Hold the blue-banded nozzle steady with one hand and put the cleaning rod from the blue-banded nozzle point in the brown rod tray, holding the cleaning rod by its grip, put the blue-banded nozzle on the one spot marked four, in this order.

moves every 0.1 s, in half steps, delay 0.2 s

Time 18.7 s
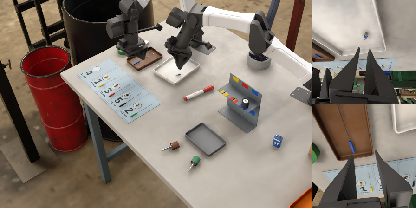C545 R468786601492600495563501422040 L508783587450585486526500404016

R556504478497516503500 L528494478
R562504473497518503500 L534496471
R564504472497518503500 L541496462
R564504472497518503500 L551498454
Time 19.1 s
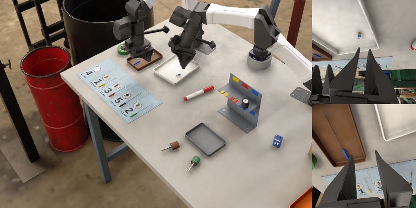C545 R477786598490599495556501417040 L512782584451586486527499404016

R565504474499518503500 L557498447
R565504474500520504500 L566498439
R567506473498520505500 L571496431
R566506472497518503500 L578494426
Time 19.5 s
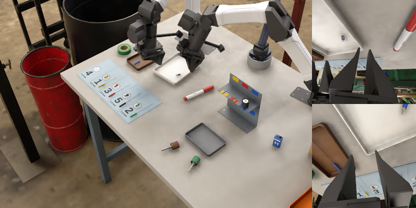C545 R489787592488599495546501411040 L522782575450586486527500404016

R565506470497518503500 L578494426
R560504472497518503500 L566496439
R552502475498516505500 L548498457
R541502479499512503500 L525500477
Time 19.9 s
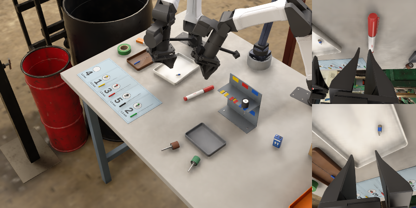C545 R502788587486599495535500406040 L536781562450586486527499404016

R529504486499508503500
hold
R506502498 L500498500
hold
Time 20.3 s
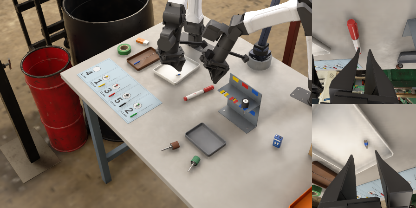C545 R509789583483598495529500404040 L540781557451586486527499404016

hold
R497506499500502500496 L501500502
R497514499
R499524496500500500496
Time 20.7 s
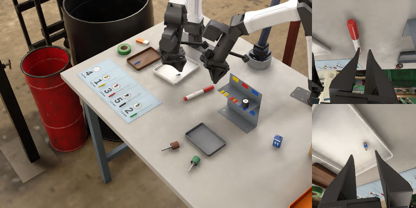C545 R509789583483598495528500404036 L540781557450586486527499404016

R499530496
R499530496500502500496
R499528498
R499520498500500500496
